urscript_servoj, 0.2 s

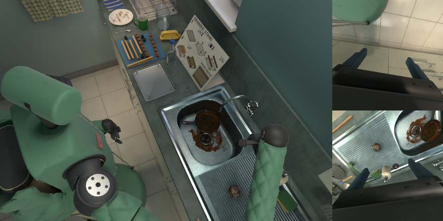R joints 66 62 -47 112 88 -114 67, 683 -412 1220, 0 0 -100, 36 93 0, 110. L joints -44 16 -8 126 4 -69 5, 248 256 590, 19 -1 -98, 20 98 3, 110. Torso joints 770. Base. Camera 215 -485 2140, 25 42 -87, 86 -50 0
servoj([1.1503, 1.0873, -0.8175, 1.9631, 1.5293, -1.9869, 1.1624]) # right
rq_move(0) # right
servoj([-0.7613, 0.2833, -0.1348, 2.1927, 0.0672, -1.2052, 0.0805]) # left
rq_move(0) # left
set_torso([0.770])
set_base([0.000, 0.000, 0.0000])

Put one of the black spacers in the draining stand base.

servoj([-0.7726, 0.3381, -0.0636, 2.2548, 0.1446, -1.2634, 0.0768]) # left
set_base([0.000, 0.000, 0.0005])
